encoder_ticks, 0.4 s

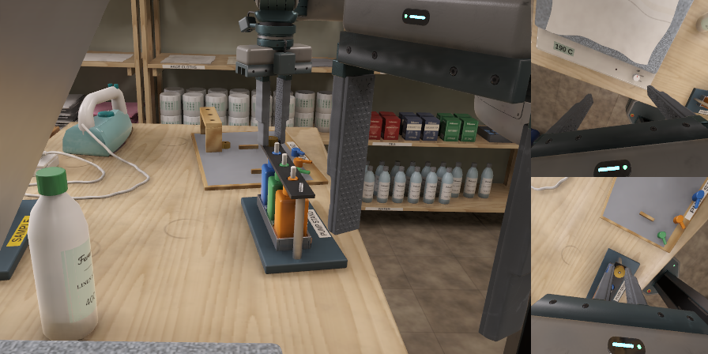R joints 90 20 -86 110 -89 94 151, 523 -20 1002, 0 0 -100, -88 -48 0, 24. L joints 108 86 -87 103 96 -110 49, 443 599 1110, 0 0 -100, 50 -86 0, 128. Torso joints 718. Base. Camera 545 895 1278, -1 -93 -36, -100 0 3
3076,2280,1073,3300,1040,3116,3769,24,3279,3027,1053,3223,3141,800,2601,128,718,0,0,2048

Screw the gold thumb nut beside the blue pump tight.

3076,2281,1073,3299,1041,3117,3780,35,3279,3026,1053,3223,3141,801,2601,128,718,0,0,2048
